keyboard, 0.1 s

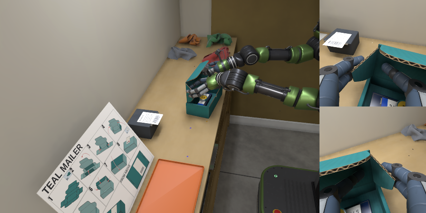R 171 674 1248, -67 45 58, 65 0 76, 33, tips 0 -24 145, 12 24 146, -12 27 147. L 82 674 1068, -87 45 20, 22 0 98, 34, tips 0 26 146, 12 -24 146, -12 -27 147. Base. Camera 1674, -6 58 82, 100 10 0

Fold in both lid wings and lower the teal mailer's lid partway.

R> thumb 0 -1 0 middle 0 -1 -1 L> middle 0 1 0
